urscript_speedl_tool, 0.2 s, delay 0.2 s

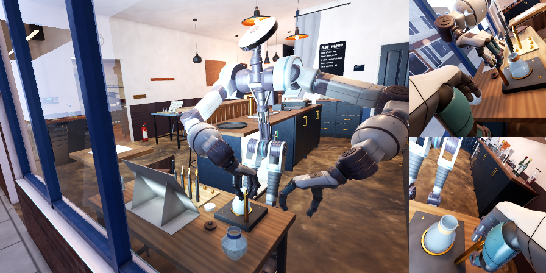R 150 459 850, 5 100 0, 90 -5 42, 21, tips 21 37 153, 34 78 155, 9 79 154. L 312 446 709, -26 97 5, 95 26 -19, 68, tips 21 -14 153, 34 -102 155, 9 -102 154. Base. Camera 1338, -1 22 98, 100 6 0

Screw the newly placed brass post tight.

speedl(in_tool([-0.005, 0.004, -0.003, -0.01, 0.09, -1.77]), a=5) # right
rq_move(219) # right
set_thumb([0.000, 0.014, 0.000]) # right
set_index([0.000, -0.020, 0.000]) # right
set_middle([-0.002, -0.017, -0.003]) # right
speedl(in_tool([0.000, 0.000, 0.000, 0.00, 0.00, 0.00]), a=5) # left
rq_move(109) # left
set_thumb([0.000, 0.000, 0.000]) # left
set_index([0.000, 0.000, 0.000]) # left
set_middle([0.000, 0.000, 0.000]) # left
set_base([0.000, 0.000, 0.00])
